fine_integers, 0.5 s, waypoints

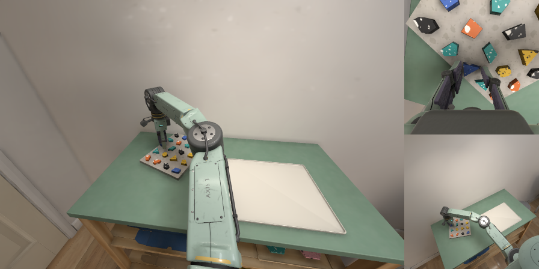R 838 280 44, 0 0 -100, -89 -45 0, 42. Base. Camera 245 10 490, 84 10 -54, 11 -99 0
83850,27956,4396,-26760,16457,32,4222,0,0,0

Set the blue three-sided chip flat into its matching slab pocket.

82002,27177,11814,-26758,16447,26,8219,16,-9,0
